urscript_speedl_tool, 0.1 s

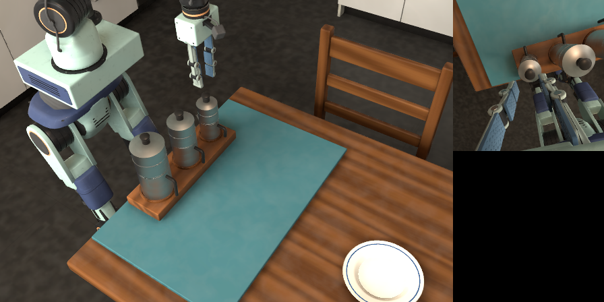R -112 830 1036, 0 100 -1, -57 0 -82, 40. Base. Camera 1090, -5 74 68, 100 7 0

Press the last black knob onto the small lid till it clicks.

speedl(in_tool([0.002, -0.092, -0.110, 0.02, -0.02, 0.00]), a=5)
rq_move(114)
set_base([0.000, 0.000, 0.00])
